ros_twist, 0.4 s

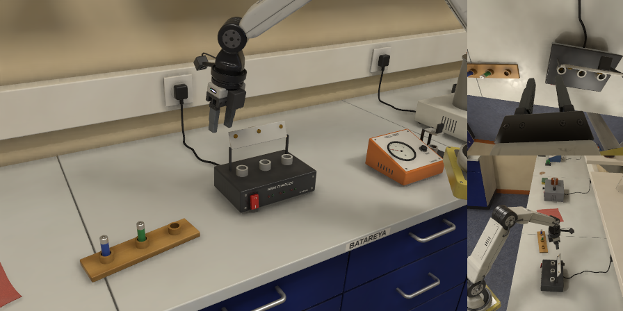R 636 8 1045, 17 -7 -98, -49 -87 -2, 33. Camera 374 803 1387, 25 -86 -45, -96 -28 1

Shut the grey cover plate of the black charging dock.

twist: {linear: {x: -0.079, y: -0.194, z: 0.015}, angular: {x: 0.05, y: 0.13, z: -0.49}}
gripper: {position: 0.033}
